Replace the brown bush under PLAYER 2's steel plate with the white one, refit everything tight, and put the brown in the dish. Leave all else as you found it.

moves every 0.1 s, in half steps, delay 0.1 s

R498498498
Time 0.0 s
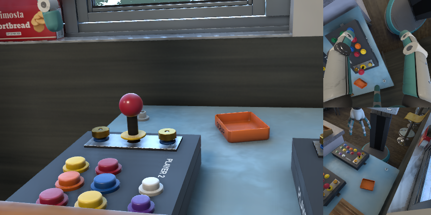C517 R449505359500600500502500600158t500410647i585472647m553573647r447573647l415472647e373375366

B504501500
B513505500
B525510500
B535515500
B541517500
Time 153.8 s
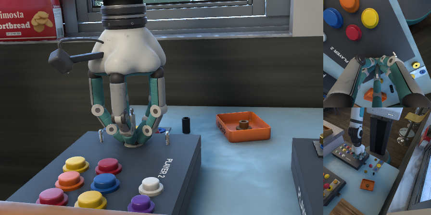C517 R488547374500600500523500597011t500486645i513495646m508511646r492511646l487495647e431400376

Ri501500500m500501500r500501500l499500500
Rm500501500r500501500
Rt500499499i501500499m500501499r499501499l499500499
Rt500499500m501501500
Rt500496500i504499500m502503500r498503500l496499500
Rt500497500m502503500r498503500
Rt500499500i503499500r498503500
Rt500499501i502499500r498502501l497499500
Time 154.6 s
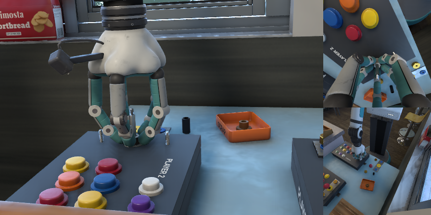C517 R488547374500600500523500597021t500481645i518494646m511515646r490515645l483494647e431400376

R498490498t500498501l498500500
R498478498t500498501m501501500
R498460498i501500500
R498442498
R498438500
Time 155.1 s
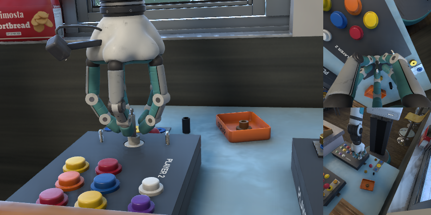C517 R488541374500600500523500597025t500480646i520494646m512517646r488516646l481493647e429397376

R498450500
R498470498
R500488498
hold
hold
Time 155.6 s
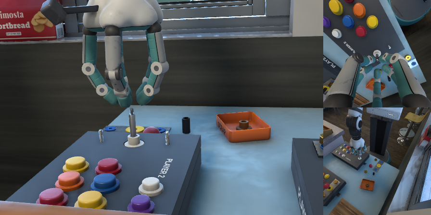C517 R488532374500600500523500597025t500479646i520494646m512517646r488516646l481494647e423391376

hold
Rt500496502i505498502m502503502r497503502l495498502
Rt500480506i526491507m512516506r488517506l475492505
Rt500457506i560480502m526536506r474536506l437480501
Rt500444500i575476488m534547500r467546500l422475486
Rt500453494i565479476m529540494r471540494
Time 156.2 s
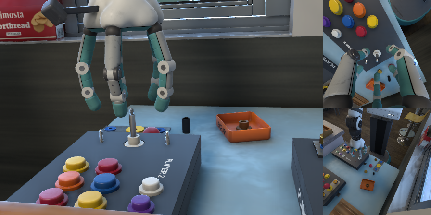C517 R488533374500600500523500597086t500447653i560480654m530541653r470541654l439480653e423391376

Rt500473493l470490484
R498498498t500489496i516495488l487496491
Ri507498494l491497493
Rl493498495
Rl495498496
